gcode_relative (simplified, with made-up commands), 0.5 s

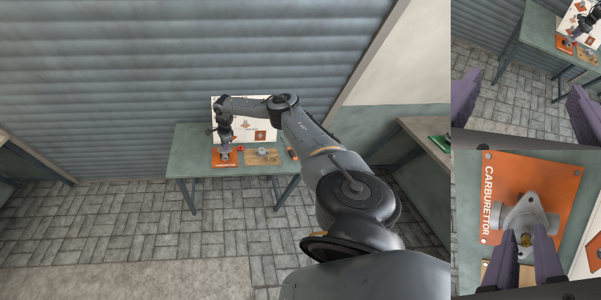R 451 -622 115, 0 0 -100, 74 -68 0, 20. L 546 244 499, 24 -82 -53, -85 -44 30, 94. Base. Head -65 52. Camera 191 -68 861, 26 -56 -79, -91 -42 0

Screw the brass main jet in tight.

T1 G91 G1 X0.0 Y0.0 Z0.0 A0.0 B0.0 C0.0 S5.2
